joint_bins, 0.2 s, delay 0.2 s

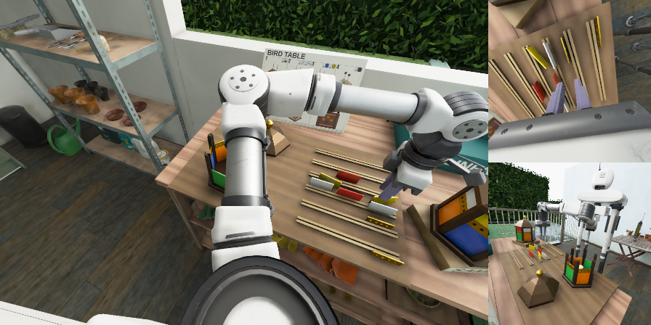R joints -18 108 84 113 71 89 13, 575 -288 161, 0 0 -100, -95 32 1, 20. Torso joints 637. Base. Camera 247 14 576, 65 12 -75, 18 -98 0

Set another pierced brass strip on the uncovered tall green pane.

137 121 142 127 140 119 121 47 128 128 128 128
